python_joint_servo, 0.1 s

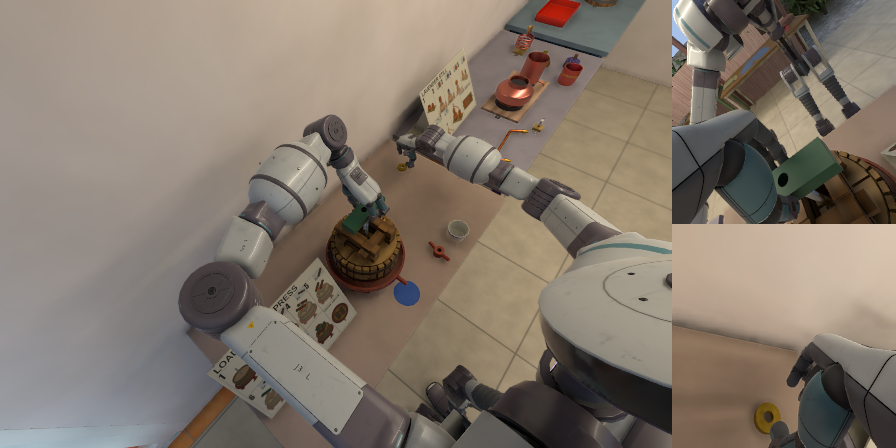R joints 58 46 -34 68 34 -52 33, 852 -559 58, 5 -1 -100, 94 -35 5, 33, tips 23 21 138, 23 95 140, 8 54 93. L joints 113 19 -91 86 130 -91 -106, 614 -89 367, 2 -14 -99, 98 17 0, 40, tips 21 -28 153, 30 -88 155, 6 -89 154. Torso joints 493. Base. Camera 244 264 1104, 44 -30 -85, -64 -77 -6
right.servo_j([1.007, 0.803, -0.586, 1.180, 0.598, -0.903, 0.572])
right.gripper.move(0.033)
right.move_thumb(0.023, 0.021, 0.138)
right.move_index(0.023, 0.095, 0.140)
right.move_middle(0.008, 0.054, 0.093)
left.servo_j([1.973, 0.330, -1.593, 1.494, 2.260, -1.593, -1.846])
left.gripper.move(0.040)
left.move_thumb(0.021, -0.028, 0.153)
left.move_index(0.030, -0.088, 0.155)
left.move_middle(0.006, -0.089, 0.154)
torso.move(0.493)
base.move(0.000, 0.000, 0.000)

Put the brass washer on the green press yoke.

right.servo_j([1.007, 0.803, -0.586, 1.183, 0.598, -0.904, 0.574])
right.move_thumb(0.023, 0.021, 0.139)
right.move_index(0.024, 0.095, 0.139)
right.move_middle(0.009, 0.054, 0.094)
left.servo_j([1.973, 0.323, -1.596, 1.499, 2.257, -1.584, -1.841])
left.gripper.move(0.025)
left.move_thumb(0.025, -0.061, 0.143)
left.move_index(0.030, -0.066, 0.149)
left.move_middle(0.007, -0.077, 0.151)
